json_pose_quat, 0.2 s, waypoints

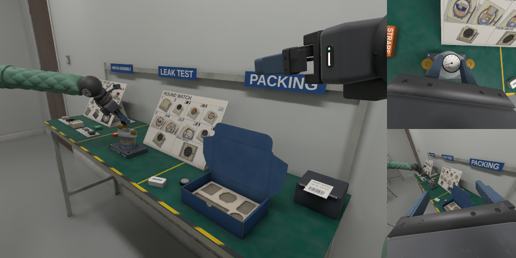R 582 -452 436, 58 81 -11, 81 -56 15, 110. L 757 348 153, 61 -12 -79, -20 -98 0, 41. Base. Camera 255 -556 438, 69 65 -31, 68 -73 1
{"right": {"position": [0.582, -0.452, 0.436], "rotation": [0.260, -0.634, -0.388, -0.616], "gripper": 0.110}, "left": {"position": [0.757, 0.348, 0.153], "rotation": [0.034, 0.940, -0.093, 0.326], "gripper": 0.041}, "base": [0.000, 0.000, 0.000]}

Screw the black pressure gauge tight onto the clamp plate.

{"right": {"position": [0.581, -0.452, 0.437], "rotation": [0.259, -0.634, -0.388, -0.617]}, "left": {"position": [0.759, 0.348, 0.150], "rotation": [0.034, 0.940, -0.093, 0.327], "gripper": 0.031}}
